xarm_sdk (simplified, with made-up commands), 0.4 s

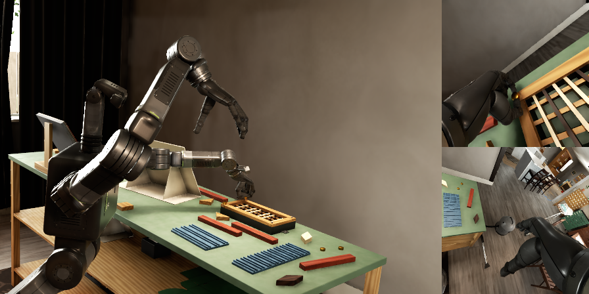R 423 -272 1362, 0 0 -100, 100 0 0, 96, tips 15 -12 123, 21 106 124, 4 106 125, -13 107 122, -28 104 102. L 558 639 908, 1 2 -100, -73 -68 -2, 7, tips 18 -32 106, 20 -61 108, 6 -45 63, -11 -43 56, -22 -42 51. Base. Camera 424 -1570 1572, 0 98 -19, 100 1 7
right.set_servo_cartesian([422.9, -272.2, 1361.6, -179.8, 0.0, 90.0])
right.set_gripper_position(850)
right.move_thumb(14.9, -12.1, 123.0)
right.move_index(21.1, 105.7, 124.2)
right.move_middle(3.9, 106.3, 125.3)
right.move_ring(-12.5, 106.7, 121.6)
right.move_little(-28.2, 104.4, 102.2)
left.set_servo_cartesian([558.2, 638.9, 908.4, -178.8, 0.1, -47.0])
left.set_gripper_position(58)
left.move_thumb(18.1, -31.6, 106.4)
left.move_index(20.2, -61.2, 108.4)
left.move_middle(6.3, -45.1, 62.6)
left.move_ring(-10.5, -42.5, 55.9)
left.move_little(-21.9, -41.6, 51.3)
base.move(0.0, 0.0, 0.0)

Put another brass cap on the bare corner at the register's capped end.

right.set_servo_cartesian([422.8, -272.2, 1361.7, -179.8, -0.1, 90.0])
right.move_thumb(14.9, -12.0, 123.1)
left.set_servo_cartesian([558.1, 638.8, 904.8, -178.8, 0.1, -47.0])
left.set_gripper_position(0)
left.move_thumb(20.1, -41.6, 101.4)
left.move_index(20.3, -48.8, 101.4)
left.move_middle(6.3, -44.3, 63.1)
left.move_ring(-10.8, -42.8, 55.5)
left.move_little(-21.2, -40.8, 52.2)
base.move(0.1, 0.0, 0.0)
